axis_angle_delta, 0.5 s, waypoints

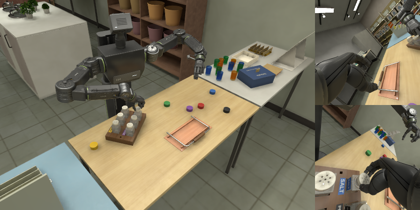R 357 -34 120, -1 0 -100, -20 98 0, 28, tips 13 19 104, 20 61 105, 5 60 105, -8 36 47, -18 35 43. L 401 358 252, 38 -33 -86, -66 55 -50, 49, tips 13 -8 105, 20 -70 105, 5 -70 105, -8 -34 55, -17 -32 50. Base. Camera 1330 -464 970, -68 40 -61, 49 87 2

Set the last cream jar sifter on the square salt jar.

right position: 0.0 0.0 -1.2; gripper: 1.4; thumb: 0.1 1.7 -0.5; index: -0.1 -1.1 -0.2; middle: 0.0 -0.7 -0.2; ring: 0.0 0.0 0.0; little: 0.0 0.0 0.0
left position: 0.0 0.0 0.0; gripper: 4.9; thumb: 0.0 0.1 0.0; index: 0.0 0.0 0.0; middle: 0.0 -0.1 0.0; little: 0.0 0.0 0.0
base: 0.0 0.0 0.0
